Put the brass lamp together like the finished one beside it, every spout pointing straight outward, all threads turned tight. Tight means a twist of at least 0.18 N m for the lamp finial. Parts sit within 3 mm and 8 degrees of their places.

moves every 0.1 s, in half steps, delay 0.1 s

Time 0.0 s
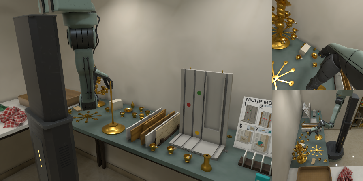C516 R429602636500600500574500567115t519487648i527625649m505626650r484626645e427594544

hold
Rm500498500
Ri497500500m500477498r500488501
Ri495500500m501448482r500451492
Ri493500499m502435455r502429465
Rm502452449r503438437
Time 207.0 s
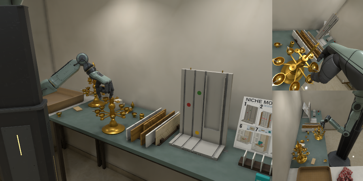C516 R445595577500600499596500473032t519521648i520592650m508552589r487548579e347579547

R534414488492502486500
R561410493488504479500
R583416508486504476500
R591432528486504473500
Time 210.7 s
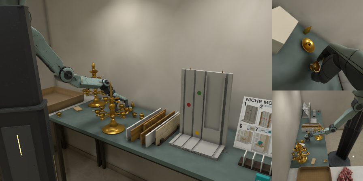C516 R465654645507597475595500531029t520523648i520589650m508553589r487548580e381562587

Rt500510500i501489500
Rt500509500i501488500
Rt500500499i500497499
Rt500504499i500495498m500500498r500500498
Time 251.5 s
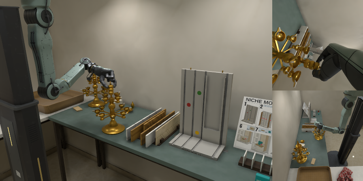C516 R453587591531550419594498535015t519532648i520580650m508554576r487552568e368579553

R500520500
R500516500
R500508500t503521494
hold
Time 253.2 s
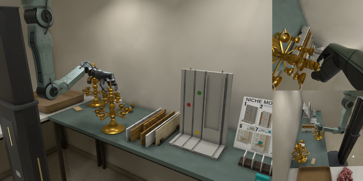C516 R453591591531550419594498535027t519525649i519588650m508554583r487549576e367579552

R500466500m500500503
R502452503r500500502
R503446510504502502500m500500502
R513448536515506506500t500496500i500504500m500500502
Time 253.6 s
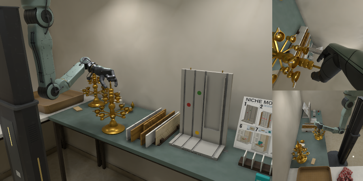C516 R453581592530551420594498534029t519523649i519589650m508554587r487549580e369579556

R524458565526508510500t500493500i500507500
R535488590536508513500t501490500i500510500m500499502
R541520600542508515500t501489500i500511500
R540550596545508515500t500488500i500511500
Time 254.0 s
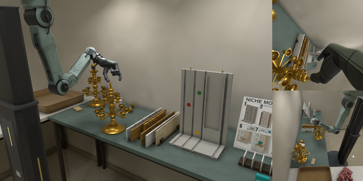C516 R459578608522569431596499529041t519515649i519597650m508553589r487549580e378578569

R536572584547506514500t500488500i500511500
R531586575546506513500t500490500i500509500
R527594570543506509500
R526602569542506508500
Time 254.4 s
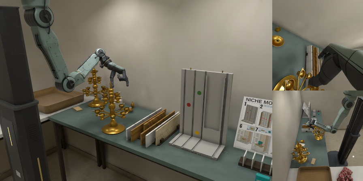C516 R466595627510590457597500523060t519502649i519610650m508553589r487549580e385575577

R524606565542506508500
R521608562542508508500
R520608561543508507500
R517608560543510507500
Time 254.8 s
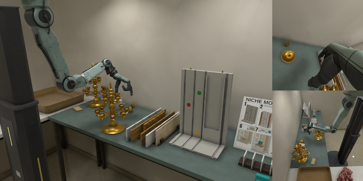C516 R472618643502599484598500517063t519500649i519612650m508553589r487549580e387575577

R514608560543510507500
R513598559541512503500
R510584551537512502500
R505562539528508501500
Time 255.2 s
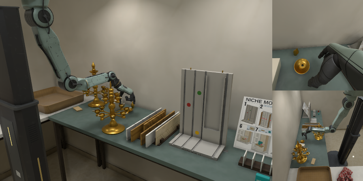C516 R475640658498599514600501509063t519500649i519612650m508553589r487549580e389574578

R501540524520506500500
R499520511
hold
hold
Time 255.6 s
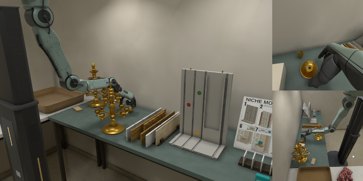C516 R476647663498597526600500505063t519500649i519612650m508553589r487549580e391574580

hold
R499512506
R500526513
R499534518
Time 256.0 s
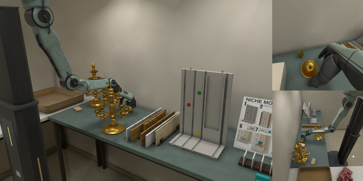C516 R476649664499597526600500505063t519500649i519612650m508553589r487549580e391574580

R499536521
R499532518t500499500
R498524514t500503500i500497500m500500499r500500499
R499514508t500500499i500500499m499500500r500499500
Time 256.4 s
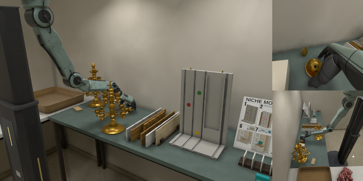C516 R476656668499597525600500505063t519500649i519612650m508553589r487549580e395571585

R500506503t500503500i500497500r500499500
Rt500505500i500495500m500500501r500500501
Rt500509500i500491500
Rt500511500i500489500
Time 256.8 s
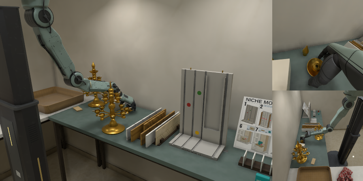C516 R476657669499597526600500505056t520504649i519607650m508553590r487548580e396570587

Rt500511500i500489500
Rt499500500i500499500r500500499
R500500500t500504500i501495500m500500498r500500498
Rt500509500i501491500m500499496r500500496
Rt501512500i501488500
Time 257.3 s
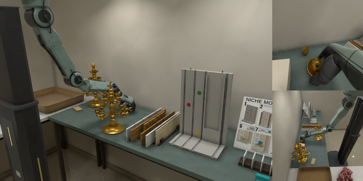C516 R476657669499597526600500505049t519508649i519602650m508553590r487548579e396570587

Rm500500496r500500496
Rt501513499i501488499m500500496r500500497
Rm500500496r500500497
Rm500500496r500500497
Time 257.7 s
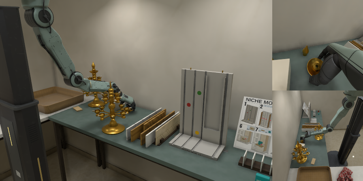C516 R476658669499597526600500505047t520510649i519600650m508552584r487548575e396570587

R500496500
R500484500t500512500m500500496r500501497
R500466500
R500442500m500500497r500501497
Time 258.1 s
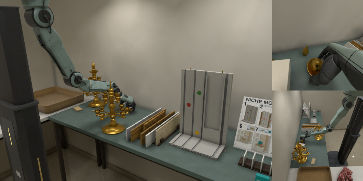C516 R476656669499597526600500505047t520510648i519600650m508552580r487549572e395571587

R499420498m500501498
R499400498500498500500r500501498
R499388498498496501500
R498380497498494501500m500501499r500502499
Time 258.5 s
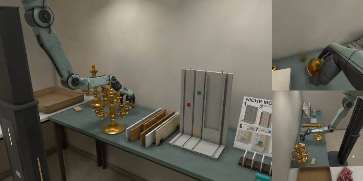C516 R476640669499597526600500506048t520509649i520600650m508553577r487550569e392573582

R495382494498494501500
R494394492498494501500
R495410494500494500500
R496434495500496500500
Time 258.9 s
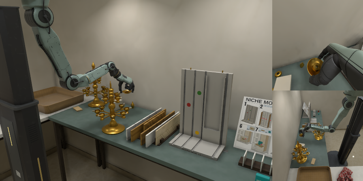C516 R475615667498597525600500510048t520509649i520600650m508554576r487552568e391573581

R496456498
R499478498
R500494500
hold
